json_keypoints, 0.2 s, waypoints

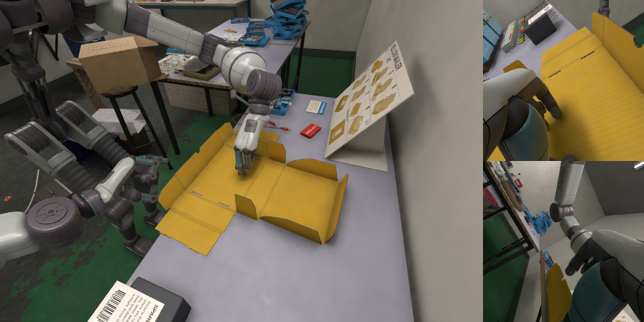R 480 -111 58, 44 60 -67, -20 79 58, 61, tips 21 2 153, 21 113 155, 8 54 93. L 689 67 17, 1 -1 -100, -3 100 -1, 39, tips 22 -17 146, 22 -101 149, 9 -54 93. Base. Camera 878 -413 533, -29 66 -70, 93 36 -5
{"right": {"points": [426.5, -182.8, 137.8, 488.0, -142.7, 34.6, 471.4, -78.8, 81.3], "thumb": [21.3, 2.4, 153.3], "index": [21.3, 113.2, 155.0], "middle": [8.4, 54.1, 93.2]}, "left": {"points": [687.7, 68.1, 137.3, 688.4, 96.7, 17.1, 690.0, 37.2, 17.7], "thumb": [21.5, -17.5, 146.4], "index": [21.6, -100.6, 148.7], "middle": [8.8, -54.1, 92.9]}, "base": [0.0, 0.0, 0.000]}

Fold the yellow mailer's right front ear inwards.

{"right": {"points": [509.9, -184.1, 150.9, 555.0, -142.9, 40.1, 545.6, -79.7, 88.9], "thumb": [21.2, 2.4, 153.4], "middle": [8.4, 54.6, 93.1]}, "left": {"points": [687.9, 68.8, 118.5, 686.9, 95.9, -1.6, 687.9, 40.8, -1.3], "thumb": [21.8, -19.1, 146.4], "index": [22.4, -94.7, 149.2], "middle": [8.8, -54.1, 93.0]}, "base": [-0.6, 0.0, 0.000]}
